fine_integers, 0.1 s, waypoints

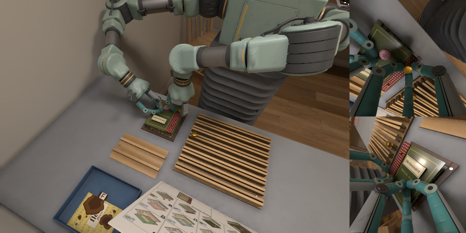R 418 -243 47, -5 74 -67, 5 -67 -75, 0, tips 0 -10 146, 7 1 145, -6 1 145. L 381 -165 53, 1 0 -100, -97 23 -1, 17, tips 0 17 146, 13 -11 146, -15 -5 146. Base. Camera 770 4 588, -53 -26 -81, -47 88 2
41796,-24274,4723,-22997,-830,310,0,0,-1035,14608,659,103,14456,-644,86,14472,38112,-16545,5284,-19484,24617,-113,1743,0,1725,14550,1330,-1057,14570,-1497,-536,14614,0,0,0

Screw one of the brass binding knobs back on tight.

41791,-24298,4505,-23026,-776,418,0,0,-717,14472,377,202,14441,-347,179,14462,38057,-16602,5093,-19484,24631,-95,1985,0,1805,14428,1359,-1084,14515,-1634,-771,14536,-24,-15,0
